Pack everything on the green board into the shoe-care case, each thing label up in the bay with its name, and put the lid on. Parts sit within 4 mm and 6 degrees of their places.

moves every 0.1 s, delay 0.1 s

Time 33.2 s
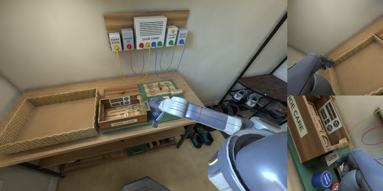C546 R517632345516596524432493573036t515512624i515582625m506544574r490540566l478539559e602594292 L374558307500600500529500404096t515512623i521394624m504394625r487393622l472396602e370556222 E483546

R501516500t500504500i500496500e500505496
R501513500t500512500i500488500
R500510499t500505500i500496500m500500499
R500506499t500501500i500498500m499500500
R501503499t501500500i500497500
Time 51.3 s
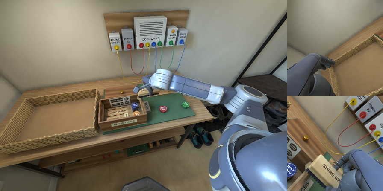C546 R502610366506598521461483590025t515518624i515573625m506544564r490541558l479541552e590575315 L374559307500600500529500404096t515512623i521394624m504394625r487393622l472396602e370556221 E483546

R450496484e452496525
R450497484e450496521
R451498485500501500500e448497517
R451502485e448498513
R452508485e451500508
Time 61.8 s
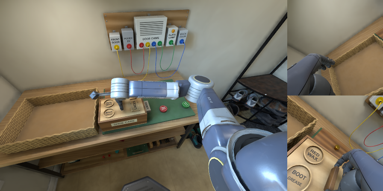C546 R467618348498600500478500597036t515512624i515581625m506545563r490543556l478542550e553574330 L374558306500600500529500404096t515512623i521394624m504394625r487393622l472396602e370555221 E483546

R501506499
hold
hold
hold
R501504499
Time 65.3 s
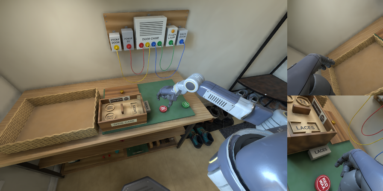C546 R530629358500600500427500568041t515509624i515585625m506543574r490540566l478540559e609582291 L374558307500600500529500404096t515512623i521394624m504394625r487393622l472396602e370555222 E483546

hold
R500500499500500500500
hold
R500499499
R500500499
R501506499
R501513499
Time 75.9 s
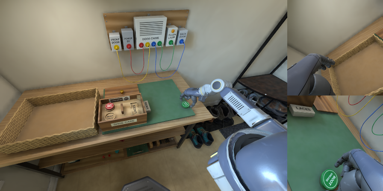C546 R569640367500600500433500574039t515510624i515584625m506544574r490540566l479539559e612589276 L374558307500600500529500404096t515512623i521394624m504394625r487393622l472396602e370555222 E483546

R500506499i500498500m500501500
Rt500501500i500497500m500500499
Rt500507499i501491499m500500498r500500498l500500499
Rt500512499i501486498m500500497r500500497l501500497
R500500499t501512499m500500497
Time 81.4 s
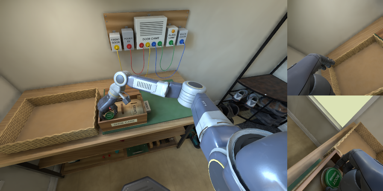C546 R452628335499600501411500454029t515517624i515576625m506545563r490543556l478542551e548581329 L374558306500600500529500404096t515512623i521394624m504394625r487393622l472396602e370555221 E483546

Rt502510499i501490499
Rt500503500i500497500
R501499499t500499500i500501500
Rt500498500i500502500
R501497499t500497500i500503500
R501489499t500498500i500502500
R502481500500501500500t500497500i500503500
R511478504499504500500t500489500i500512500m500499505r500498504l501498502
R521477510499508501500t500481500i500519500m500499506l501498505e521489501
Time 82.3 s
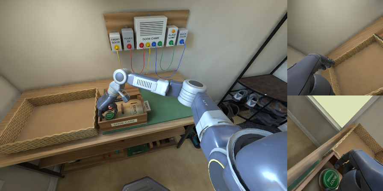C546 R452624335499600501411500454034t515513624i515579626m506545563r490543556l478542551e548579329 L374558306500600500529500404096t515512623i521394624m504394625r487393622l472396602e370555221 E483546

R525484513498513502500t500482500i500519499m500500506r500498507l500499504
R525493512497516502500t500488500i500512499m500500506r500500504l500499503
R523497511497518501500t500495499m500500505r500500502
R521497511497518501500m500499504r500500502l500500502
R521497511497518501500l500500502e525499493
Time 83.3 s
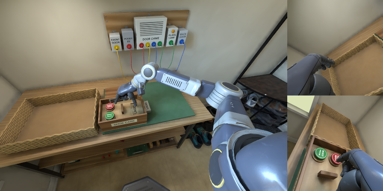C546 R475616348492599493401493514067t515492624i515602625m506544574r490541565l479539559e577577323 L374558306500600500529500404096t515512623i521394624m504394625r487393622l472396602e370556221 E483546

R521497511497519501500
R521497511497519501500
R521497511497518501500
R521498511497518502500e516495490
R521498510497518502500
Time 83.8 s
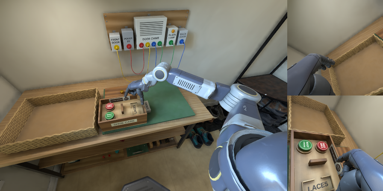C546 R486615354487599490413493548067t515491624i515602625m506544574r490540566l479539560e587576317 L374558307500600500529500404096t515512623i521394624m504394625r487393622l472396602e370555221 E483546

R521497510497518501500
R521498510497518501500
R522500511497518501500
R521503510497518501500
R519507509497518501500e508498493
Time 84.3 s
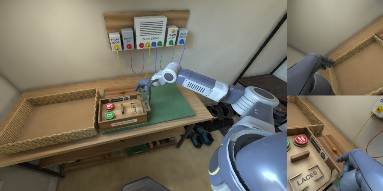C546 R497614360480598490435494575067t515491624i515602625m506544574r490540566l479539560e595574311 L374558307500600500529500404096t515512623i521394624m504394625r487393622l472396602e370555222 E483546

R514513507497518501500
R510518504497518501500
R505523501497518502500
R502527500497517501500
R501528499498513501500
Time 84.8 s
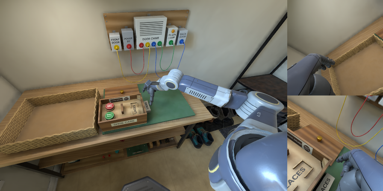C546 R504622364475596492465498594067t515491624i515602625m506544574r490540566l479539560e597578308 L374558307500600500529500404096t515512623i521394624m504394625r487393622l472396602e370555222 E483546

R500526499499508501500
R500516498
Re499499501
hold
hold
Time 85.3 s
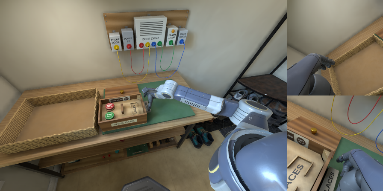C546 R504633364473596494477500597067t515491624i515602625m506544574r490540566l479539560e596585307 L374558307500600500529500404096t515512623i521394624m504394625r487393622l472396602e370555221 E483546

R501499500
R501499500
R501503500
R501509499
R501514499
R500517499
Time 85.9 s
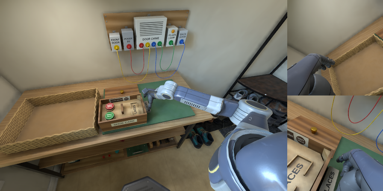C546 R504635364473596494477500597067t515491624i515602625m506544574r490540566l479539560e595586307 L374559307500600500529500404096t515512623i521394624m504394625r487393622l472396602e370556221 E483546

R500515499t500507501i500491501
R500512499500501500500i500488501
R501508500t500507500i500493500
R501504499t500501500i500502499
R501502499t500505501i500499501r500500499l500500499
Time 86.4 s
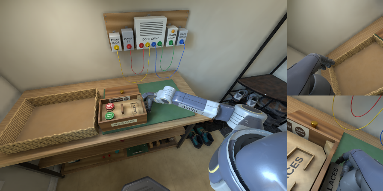C546 R504642364473596494478500598057t515496624i515594626m506544574r490540566l479539560e594590305 L374559307500600500529500404096t515512623i521394624m504394625r487393622l472396602e370556221 E483546

Rt499509502i500492502m500500497r500500497l500500497
Rt500512502i500488502l501500497
Rm500500497r500500497
Rm500500497r500500497l501501498
R501495499m500500497r500500497l501501498
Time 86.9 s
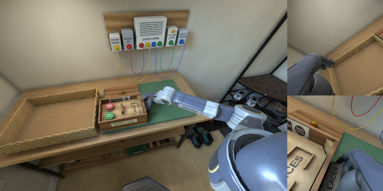C546 R504643364473596494478500598055t515499625i515594626m506544571r490540563l479539557e594591305 L374559307500600500529500404096t515512623i521394624m504394625r487393622l472396602e370556222 E483546

R501486500m500500497r500500497l500500498e501490505
R501473500m500500497r500500497l500500498e503483507
R501460499e503478508
R500451499m500500497r500501497l500501498e502474509
R500449499e501472509
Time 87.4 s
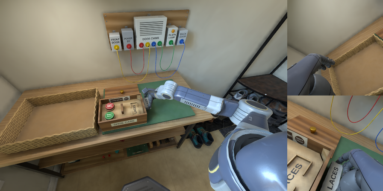C546 R504632364473596494478500598055t515499625i515594626m506544566r490540559l479540554e596584307 L374558307500600500529500404096t515512623i521394624m504394625r487393622l472396602e370555221 E483546

R494454494e496475511
R482464485m500501498r499501499l500501498e491481514
R471480478e483488518
R465497473e475496520
R468512475r500502499
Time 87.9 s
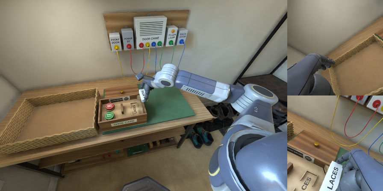C546 R496611359473596494478500598055t515499625i515594626m506545563r490541557l478541551e592572314 L374558307500600500529500404096t515512623i521394624m504394625r487393622l472396602e370555222 E483546

R477522481
R488525489
R496523496
R500516499e500508498
R502507499e500501499
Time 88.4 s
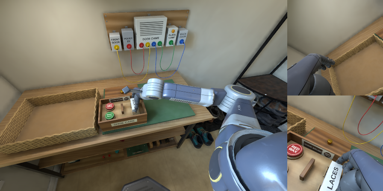C546 R485621350473596494478500598055t515499625i515594626m506545563r490543556l478542551e584579318 L374558307500600500529500404096t515512623i521394624m504394625r487393622l472396602e370555221 E483546

hold
hold
hold
R501501498501500500500
R501502497
R501503498501500500500
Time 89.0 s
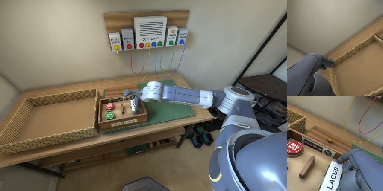C546 R486624350473596494478500598055t515499625i515594626m506545563r490543556l478542551e584579318 L374559307500600500529500404096t515512623i521394624m504394625r487393622l472396602e370556221 E483546

R501505499
R500506499
R501506500
R501506500
R501505499
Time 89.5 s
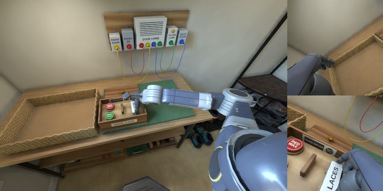C546 R486627350473596495478499598055t515499625i515594626m506545563r490543556l478542551e584581317 L374559307500600500529500404096t515512623i521394624m504394625r487393622l472396602e370556221 E483546

R501503499
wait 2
Rt500505501i501495501
R501499499t499500500i500499500
Rt500499500i500502500
R501497499t500498500i500502500
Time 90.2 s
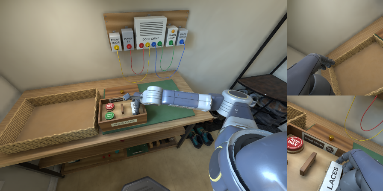C546 R486628350473596495478499598057t515498625i515595626m506545563r490543556l478542551e584582317 L374559307500600500529500404096t515512623i521394624m504394625r487393622l472396602e370556221 E483546

R501489499
R499481502m500499511r500497510l501497509e498486506
R493475511501498499500t500505501i500496501m500499510r500497509l501498508
R486473524501496497500t500510501i500491501m500499505r500499505l500499504
R478481535502493495500t500504499i500496499m500500503r500500503l500500503
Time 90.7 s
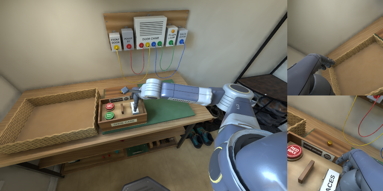C546 R483619354474597495476498597056t515498626i515594627m506544572r490540564l479539558e583577320 L374558307500600500529500404096t515512623i521394624m504394625r487393622l472396602e370555222 E483546

R473491542503491494500t500505498i500495498e464483519
R472498545503491493500t500504498i500496498m500500503e461486517
R472502546503490493500t500509499i500490499e459491514
R473506545503490493500t500512500i500487500e456496511
R474510544504490493500t500512500i500487500e453500508
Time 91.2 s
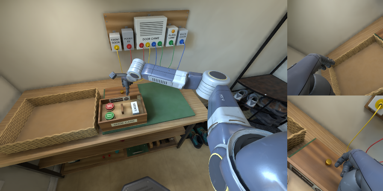C546 R469616378488599496459499591039t516509624i515583625m506543574r490540566l479539560e564568329 L374559306500600500529500404096t515512623i521394624m504394625r487393622l472396602e370555221 E483546

R476521540504490493500t500511500i500490500e452506504
R480531533504491493500t500509500i500496500
R489534520503494495500t500497500i500499500
R496529509502497498500t500501500i500494500m500500499r500500499l500500499
R501517503t500501500i500498500m500501500r500500501l500500499
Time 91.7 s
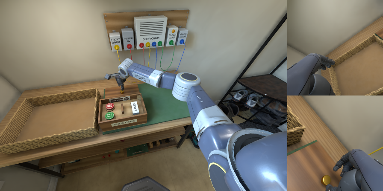C546 R459630395500600499446501584023t515520624i515572625m506543574r490540566l479539560e541572330 L374559306500600500529500404096t515512623i521394624m504394625r487393622l472396602e370555221 E483546

R502506499i500498500m500501500r499500500
Rt500509499i501494499m500500498r500500498l500500499
R502500499t500501500i500499500m500500501r500501500l500500501
R502501500t500504499i500496499m500500499r500500499l501500500
R501509499t499498501i499504501m500500501r500500501l501500501
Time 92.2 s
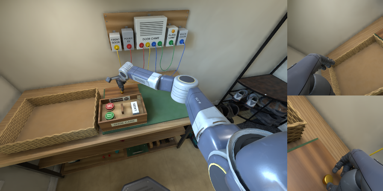C546 R459633395500600500446500584015t515525624i516566625m506544573r490540565l478539559e539575330 L374558306500600500529500404096t515512623i521394624m504394625r487393622l472396602e370555221 E483546

R501517499m500500501
R501518499
R501514499t500504500i500496500
R501509499t500509500i501488500
Rt501507499i501493499m500500499
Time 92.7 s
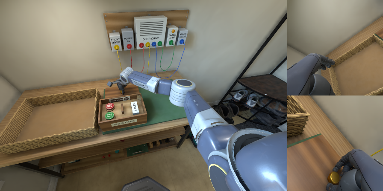C546 R459641395500600500446500584015t515526625i515567626m506544574r490540566l479539560e538578329 L374558306500600500529500404096t515512623i521394624m504394625r487393622l472396602e370555221 E483546

Rt501513496i501489496m500500497r500500498l500500498
Rt502519493i503484493r500500497l500500497
Rt502519493i503483493m500500497l501500497
Rt502519494i503482494m500500497r500500497l501501497
Rm500500497r500500497
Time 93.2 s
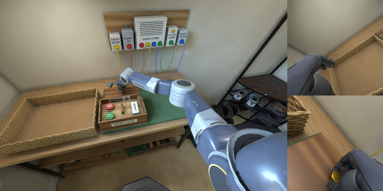C546 R459642395500600500446500584007t515531623i517563625m507544571r490540563l479539557e538579329 L374558306500600500529500404096t515512623i521394624m504394625r487393622l472396602e370555221 E483546

Rm500500497l500500498
R501497499i502483494m500500497r500500497l500500498
R501496499
Rm500500497r500501497l500501498
hold
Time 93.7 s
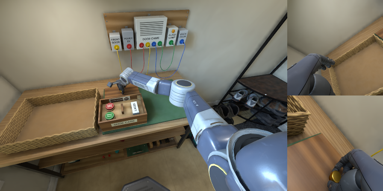C546 R459641395500600500446500584007t515531624i516563625m507544567r490540559l479540553e538579329 L374558306500600500529500404096t515512623i521394624m504394625r487393622l472396602e370555221 E483546

Rm500500497l500501498
hold
R501493499m500501498r500501499l500501499
R501483499e501489502
R501469499
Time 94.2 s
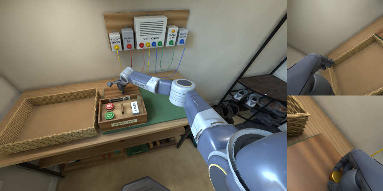C546 R459639395500600500446500584008t515531624i516563625m507544563r490541557l478541551e538579329 L374558306500600500529500404096t515512623i521394624m504394625r487393622l472396602e370555221 E483546

R501455499r499501499
R502448495500501500500
R503447489e507474504
R505456478e514475503
R508468464
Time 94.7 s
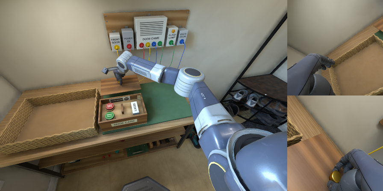C546 R459615392500600501446500584008t515531624i516563625m507545563r490542556l478542551e542567331 L374559306500600500529500404096t515512623i521394624m504394625r487393622l472396602e370555221 E483546

R511481453
R511492449500501500500e525493499
R511499448e521495499
R511502447e517499498
R510504450e513501499
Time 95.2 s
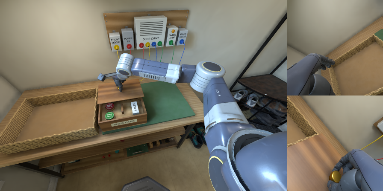C546 R464609366500600501447499585008t515531624i516563625m507545563r490542556l478542551e556561331 L374558306500600500529500404096t515512623i521394624m504394625r487393622l472396602e370556221 E483546

R509506455499501500500e509501499
R507509465e504504498
R504512478e502507500 Le500500502
R503510488e500505500
hold
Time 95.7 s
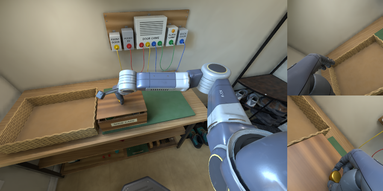C546 R467614348500600501448500585008t515531624i516563625m507545563r490542556l478542551e561562330 L374558306500600500529500404096t515512623i521394624m504394625r487393622l472396602e370555221 E483546

hold
hold
hold
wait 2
R501500500
R501501500
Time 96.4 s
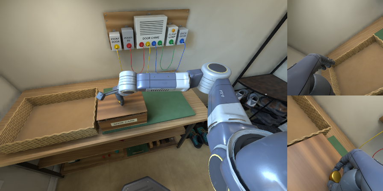C546 R468614347500600500448500585008t515531624i516563625m507545563r490542556l478542551e561561330 L374557306500600500529500404096t515512623i521394624m504394625r487393622l472396602e370555222 E483546

R501500499
hold
hold
R501501499
R501503499t503518494
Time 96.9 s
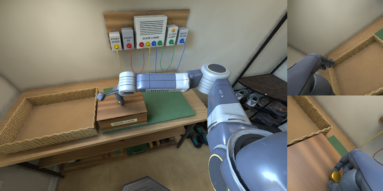C546 R467614347500600500448500585008t515531624i516563625m507545563r490542556l478542551e561562330 L374557306500600500529500404096t515512623i521394624m504394625r487393622l472396602e370555222 E483546

R501504499
R501504499
R501505499
R502505499
R502506499
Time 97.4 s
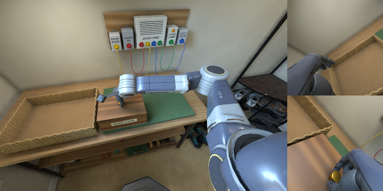C546 R467617347500600501448499585008t516531624i516563625m507545563r490542556l478542551e561563330 L374557306500600500529500404096t515512623i521394624m504394625r487393622l472396602e370555222 E483546

hold
hold
R501498499500500500500
R501491499
R501490499
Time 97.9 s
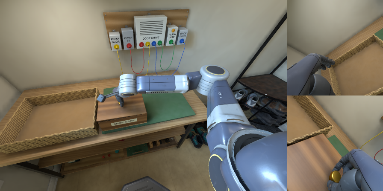C546 R467616347500600500448500585008t516531624i516563625m507545563r490542556l478542551e561564330 L374557307500600500529500404096t515512623i521394624m504394625r487393622l472396602e370555222 E483546

hold
hold
hold
R501498500500499500500
R501499500500498500500
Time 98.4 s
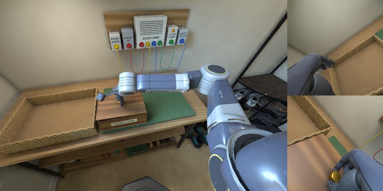C546 R467614347500600501448499585008t516531624i516563625m507545563r490542556l478542551e561563330 L374557306500600500529500404096t515512623i521394624m504394625r487393622l472396602e370555222 E483546

hold
R502499499500499500500
R502501499
R502503499500499500500
R501504499e500501500
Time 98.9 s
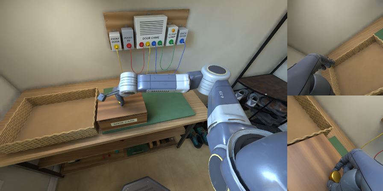C546 R467615347500600500446500584008t516531624i516563625m507545563r490542556l478542551e561563330 L374557306500600500529500404096t515512623i521394624m504394625r487393622l472396602e370555222 E483546

R501504499e499500500
R501503499e499502500
R501503499e499503500
R501502499e499502500
Re499500500
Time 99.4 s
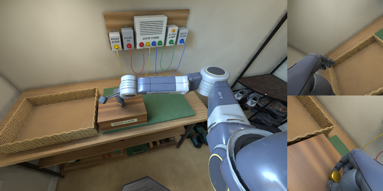C546 R467618347500600500445500584008t516531624i516563625m507545563r490542556l478542551e562565330 L374558306500600500529500404096t515512623i521394624m504394625r487393622l472396602e370555221 E483546

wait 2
Rt501514496i501487496
Rt500505499i500496499
R501499499t500499500i500501500
R501497500
R501490500t501499500i501501500
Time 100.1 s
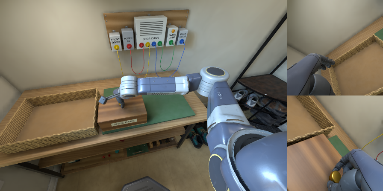C546 R467619347500600500445500584010t516529624i516564625m507545563r490542556l478542551e561565330 L374558306500600500529500404096t515512623i521394624m504394625r487393622l472396602e370555221 E483546

R501481499i500499500
R502469497t500496500i500503500m500500501r500500501e501483500 Le500501501
R506462496t499486500i500515500m500499505r500498503l500499504e504479499
R517461490t499482500i500519500m500498507r500498506l500499503e513480496
R527464483i499514500m500498508r500499504l501498506e523480492
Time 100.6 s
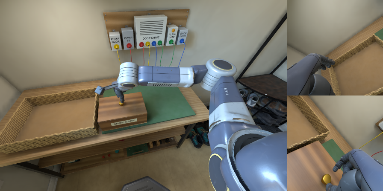C546 R469604346500600501445499584024t516520624i516574625m507544566r490541558l478541553e562558330 L374557306500600500529500404096t515512623i521394624m504394625r487393622l472396602e370555221 E483546

R536472478m500500506l501499504
R539479476m500501504r500500502l500500503
R533485480l500500502
R524491485m500500502r500500502
R513495492r500500502
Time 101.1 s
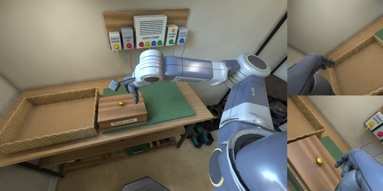C546 R486591335500600501445499584039t516510624i515584625m507544573r490540563l478540558e578551324 L374557307500600500529500404096t515512623i521394624m504394625r487393622l472396602e370554222 E483546

R504498497t499500500r500500502l501500501
Rr500500502
hold
Rr500500501
R501500499
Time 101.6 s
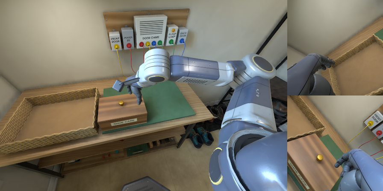C546 R488590334500600500445500584039t515510624i515584625m507543574r490540565l479539559e581551322 L374557307500600500529500404096t515512623i521394624m504394625r487393622l472396602e370554222 E483546

hold
hold
hold
hold
hold
